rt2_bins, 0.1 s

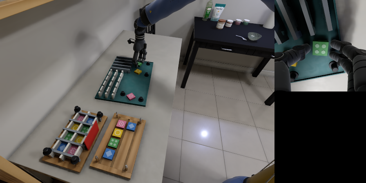R -143 -1161 31, 1 0 -100, -99 -14 -1, 46, tips 0 -35 177, 15 33 178, -15 34 178. Base. Camera 598 -643 623, -58 -41 -70, -60 80 3

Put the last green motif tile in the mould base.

0 128 128 128 128 128 128 196 128 129 128 128 128 128 128 128 128 128 128 128
